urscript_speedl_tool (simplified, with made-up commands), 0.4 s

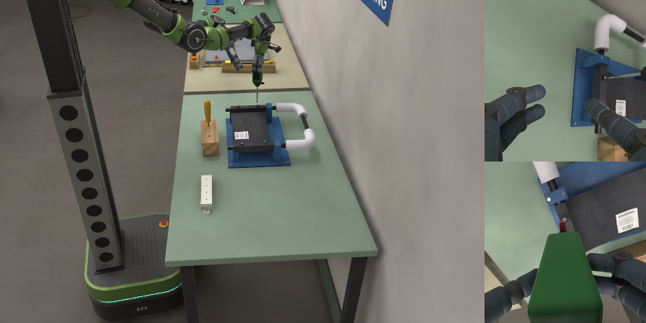R 60 783 1819, -14 99 4, -21 2 -98, 36, tips 0 -26 128, 12 26 130, -12 26 129. L -23 840 2005, 48 79 -39, 5 -47 -88, 41, tips 0 30 145, 12 -29 146, -12 -29 146. Base. Camera 1049, -1 57 82, 100 1 0

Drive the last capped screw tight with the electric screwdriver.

right: speedl(in_tool([0.006, 0.001, 0.032, -0.02, 0.01, 0.00]), a=5)
right: rq_move(213)
right: set_thumb([0.000, -0.001, 0.003])
right: set_index([0.000, 0.000, 0.000])
right: set_middle([0.000, 0.000, 0.000])
left: speedl(in_tool([0.000, 0.000, 0.000, 0.00, 0.00, 0.00]), a=5)
left: rq_move(171)
left: set_thumb([0.000, 0.000, 0.000])
left: set_index([0.000, 0.000, 0.000])
left: set_middle([0.000, 0.000, 0.000])
set_base([0.000, 0.000, 0.000])
